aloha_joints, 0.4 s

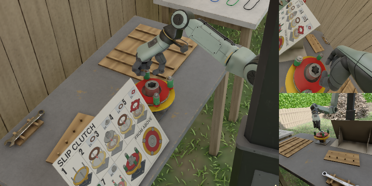R joints -66 11 94 32 -79 -51, 180 523 163, -3 5 -100, -48 88 6, 13, tips 22 34 129, 23 79 131, 8 52 89, -13 48 79. Torso joints 833. Base. Camera -866 82 1149, 66 31 -69, 37 -93 -6
[-1.154, 0.186, 1.643, 0.554, -1.384, -0.897, 0.11, 0.022, 0.034, 0.129, 0.023, 0.079, 0.131, 0.008, 0.052, 0.089, -0.013, 0.048, 0.079, 0.833, 0.000, 0.000, 0.000]

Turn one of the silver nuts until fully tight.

[-1.082, 0.380, 1.352, 0.669, -1.496, -1.228, 0.12, 0.022, 0.033, 0.129, 0.023, 0.079, 0.131, 0.008, 0.052, 0.089, -0.013, 0.048, 0.079, 0.833, 0.000, 0.000, 0.000]
